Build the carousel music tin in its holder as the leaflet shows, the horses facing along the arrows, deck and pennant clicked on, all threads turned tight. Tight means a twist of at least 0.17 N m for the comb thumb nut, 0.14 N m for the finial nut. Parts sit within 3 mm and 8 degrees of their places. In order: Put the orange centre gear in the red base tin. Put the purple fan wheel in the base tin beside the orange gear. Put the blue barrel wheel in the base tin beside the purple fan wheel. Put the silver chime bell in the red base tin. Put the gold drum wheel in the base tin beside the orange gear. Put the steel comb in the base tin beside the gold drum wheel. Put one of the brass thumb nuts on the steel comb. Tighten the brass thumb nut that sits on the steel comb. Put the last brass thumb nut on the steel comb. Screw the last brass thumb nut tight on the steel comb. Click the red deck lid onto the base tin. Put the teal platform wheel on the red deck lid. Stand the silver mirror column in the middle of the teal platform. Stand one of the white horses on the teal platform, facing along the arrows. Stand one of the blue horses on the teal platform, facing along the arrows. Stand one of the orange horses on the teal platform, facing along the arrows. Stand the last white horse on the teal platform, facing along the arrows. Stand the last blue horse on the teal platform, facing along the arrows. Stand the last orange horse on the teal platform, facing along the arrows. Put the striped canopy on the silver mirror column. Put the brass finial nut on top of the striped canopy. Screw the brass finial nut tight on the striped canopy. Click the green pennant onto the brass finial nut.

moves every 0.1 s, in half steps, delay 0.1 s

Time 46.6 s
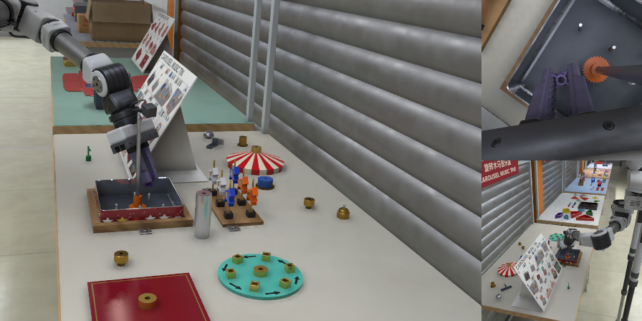C518 R463609545542589480455502411015e368528608

hold
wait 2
R502502501
R502506501e496514501
R502516501e498522499
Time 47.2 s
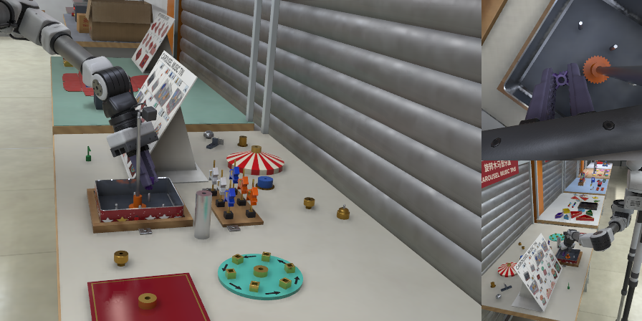C518 R463611545542589481455502411015e369529608

R500524500e500520500
R501530498
R501530498
R500524500
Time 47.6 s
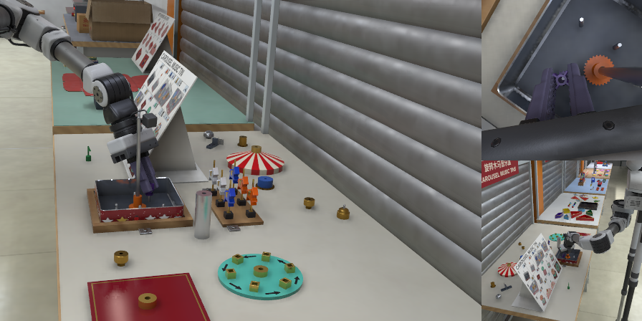C518 R463616545542589481455502411015e369534608

R500516500
hold
hold
hold
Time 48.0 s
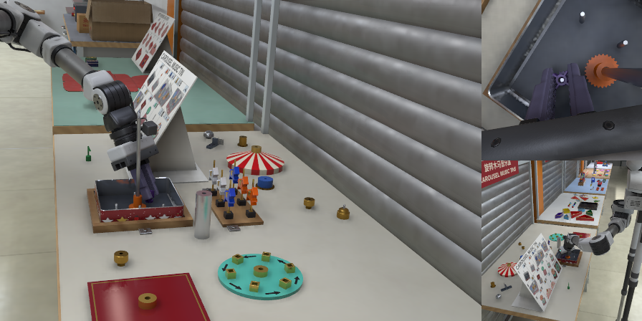C518 R463618545542589481455502411015e369536608

R500500500498500499510
R500500500498500499508
hold
hold
hold
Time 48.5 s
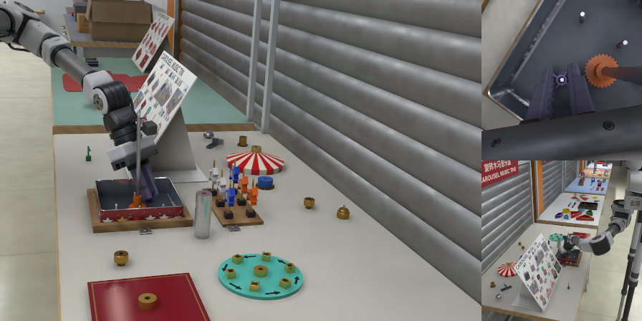C518 R463618545542588480455501411023e369536608

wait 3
R498494501
R493484504
R489470509
R489458516500494500500
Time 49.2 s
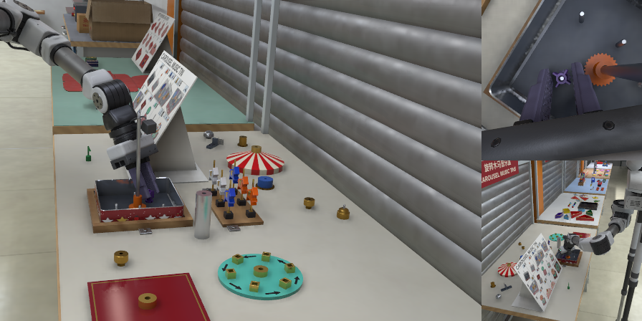C518 R462616546542588480455501411023e367533608

R500452523500484500500e477478500
R514450531500472500500
R534446541501458498500
R547444547501448498532
